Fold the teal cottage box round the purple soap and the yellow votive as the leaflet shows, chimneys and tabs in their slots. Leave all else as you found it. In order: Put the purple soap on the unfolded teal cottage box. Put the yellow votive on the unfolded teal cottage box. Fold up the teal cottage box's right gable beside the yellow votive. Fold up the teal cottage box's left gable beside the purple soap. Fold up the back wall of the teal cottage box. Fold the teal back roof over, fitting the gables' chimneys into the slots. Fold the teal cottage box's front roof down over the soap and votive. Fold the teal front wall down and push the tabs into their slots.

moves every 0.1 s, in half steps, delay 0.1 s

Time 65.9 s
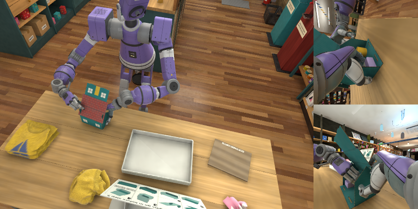C550 R412739435579556474518438423042t515508618i515587618m506543574r490540566e378729537 L439755422475576440594505467041t514480624i521425625m504424625r488430622e540722471

R502508502
R502508502i500494500
R502510502
R502510502i500493501
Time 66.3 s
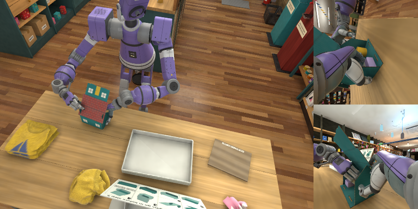C550 R412740436579555473518438424043t515508618i516588617m506543574r490540566e379729538 L439755422475576441594505466041t514480624i521425625m504424625r488430622e540721470

R502510500i500492501
R502508500i500491501
hold
Ri500491500
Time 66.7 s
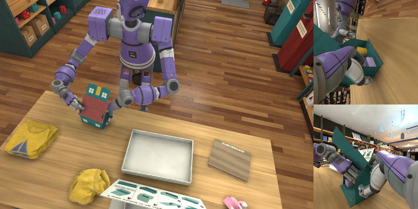C550 R412740436579555473518438424042t515508618i516588618m506543574r490540566e379729537 L439755422475576441594505466041t514480624i521425625m504424625r488430622e540721470

R502506500i500491500 Lt508476494i499517496m500510497
R499498492502498502500 L500500496t503491499i500506499m500504499
R495490482502496504500i500490500 L500498496t500501500i500499500m500499500
R495492484 Lt500501500i500499500m500499500r500498500
L500496500t500502500i500499500m500499500r500497500
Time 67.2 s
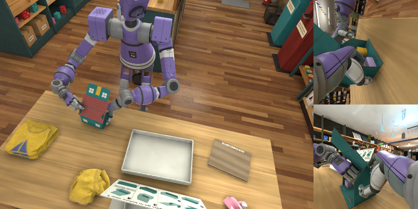C550 R412739434579556475520438424039t515508618i516582618m506543574r490540566e378729535 L439755422475576441594505467043t514481624i521423625m504422625r488430622e540722470

Ri499500500 L505480516500498500500t500502500i500499500m500498500r500496500
Ri499501500 L510464531500498498500t501506500i500495500m500495500r500494500
Ri499503500 L513458541500498494500t501508500i500493500m500494500r500489500
Ri500504500 L513458543t501506500i500495500m500497500
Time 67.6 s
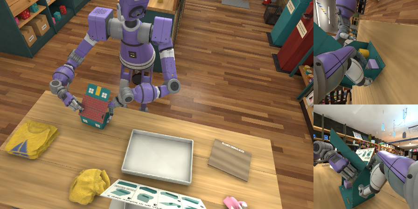C550 R412739433578557475520439424038t515508618i515579618m506543574r490540566e378728534 L440751425476576440595505468049t514484624i521421625m504419625r488425622e542722471

Ri500504500 L513454543498500496500t500502500i500499500
Ri501504500 L517456539498500494500m500501500
Ri500503500 L537460519502498494500
L560466498508500495500
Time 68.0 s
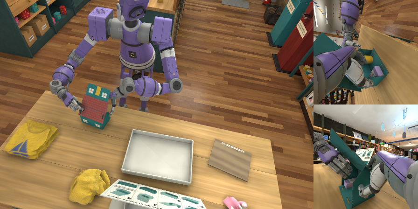C550 R412739433578557475520439424040t515508618i515584618m506543574r490540566e378728534 L443741433479576439595501468058t515490624i521417625m504416625r488416622e545721471

L579470483512500495500
L586474474512500497500
L574472475512494497500
L560468476514488499500
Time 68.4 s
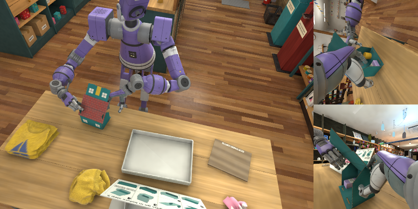C550 R412739433578557475520439424041t516508618i515586618m506543574r490540566e378728534 L459735432481581444595500469058t515490624i521417625m504417625r488416622e557713471

L535464480514478501500
L515462483514470501500
L505460486514466501500
R498498500 L503460488516466503500
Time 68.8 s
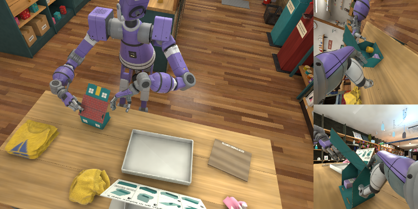C550 R412739433578557475520439424041t516508618i515586618m506543574r490540566e378728534 L468728427489586450598503483058t515490624i521417625m504417625r488416622e562709470

R496482502502502500500 L505458486514466503500
R494464502504504498500 L505458486514464503500
R492468507502512494500 L503460486514466501500
R491482511499520488500e501502542 L503462486514466501500
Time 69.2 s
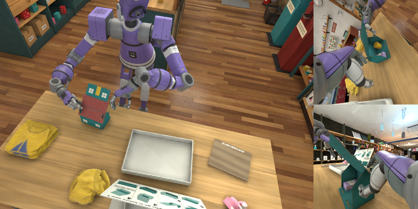C550 R411735433578557475519440423041t516508618i515586618m506543574r490540566e376727535 L469719425499591458599506509058t515490624i521417625m504417625r488416622e558706466

R491494515497526484500 L499462488514466503500
R491498515495530484500 L495464490514466503500t500502500i500498500m500498500r500498500
R491500517493530484500 L489466491514466503500t500508500i500492500m500492500r500493500
R491500515495530484500 L483468493514466501500t500513500i500487500m500487500r500487500
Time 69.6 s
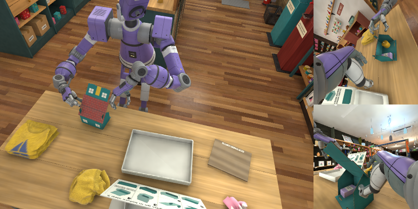C550 R409732436578549460499437422041t516508618i515586618m506543574r490540566e379729545 L469711423506595469594505534058t515490624i521417625m504417625r488416622e552703461

R495502510497520490500 L478472496514466501500t500516500i500484500m500484500r500484500
R498500504 L472476498514466503500t500516499i500485499m500484500r500484499
L468478498514466503500
L466478498514468501500
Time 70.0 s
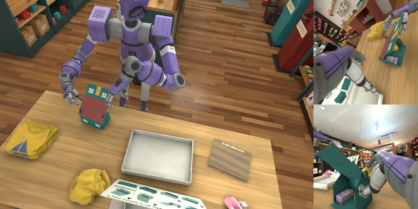C550 R408732437574542448484436425041t516508618i515586618m506543574r490540566e384732552 L466706422510598480584502554089t515505624i521400626m504401625r488401622e541699456

L466478500514468501500
L466480502512466503500e453470483
L456486505512466503500e459456483
L445492510514468503500e455448483
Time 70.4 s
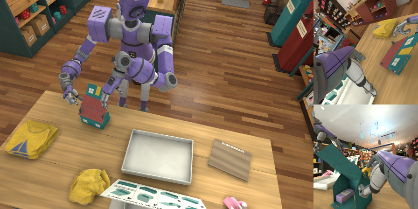C550 R408732437574542448484436425041t516508618i515586618m506543574r490540566e384732552 L458701423511599496565496576096t515512623i521396625m504394625r488393621e530694452

L429498517514468503500e445442486
L419508522514466503500e439440490
L411510524514466503500e431436495
L415510524514468503500e432442501
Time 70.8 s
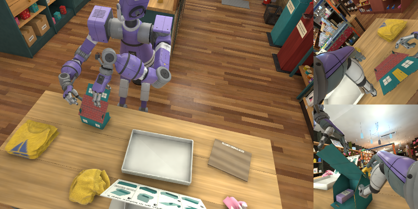C550 R408732437574542448484436425041t516508618i515586618m506543574r490540566e384732552 L444700426509599509545488588096t515512623i521396625m504394625r488393621e518682449

L445506516508478503500e454462503
L478502505
hold
hold
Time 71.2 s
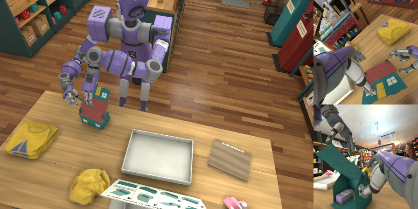C550 R408732437574542448484436425041t516508618i515586618m506543574r490540566e384732552 L431702430506598517531482593096t515512623i521396625m504394625r488393621e508673449

hold
hold
hold
hold
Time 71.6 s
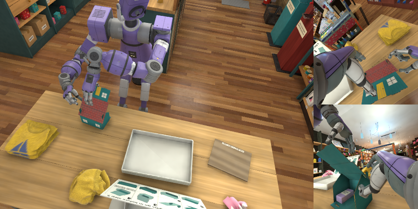C550 R408732437574542448484436425041t516508618i515586618m506543574r490540566e384732552 L431702430505598516531483593096t515512623i521396625m504394625r488393621e509674449

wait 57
R516502499500504500500 L500530504498500500500e512500497
R530502498500506500500 L502562506496502502500e522512496
R534504494500506500500 L506576506494502502500
R523504490 L504574506494502502500
